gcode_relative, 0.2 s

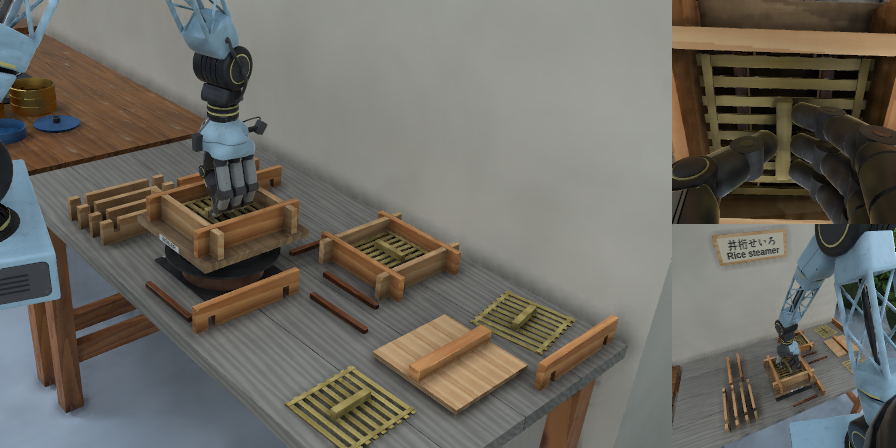R 529 196 165, 0 0 -100, 24 -97 0, 9, tips 0 -17 175, 30 14 178, 0 15 177, -30 16 177. Base. Camera 79 -1117 847, 42 78 -46, 89 -44 6

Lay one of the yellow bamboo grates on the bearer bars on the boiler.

G91 G1 X-0.1 Y0.3 Z-0.3 A0.0 B0.0 C0.0 S0.0
M100 (thumb) 0.0 -2.8 1.5
M100 (index) 0.0 1.4 0.8
M100 (ring) 0.0 1.3 0.7
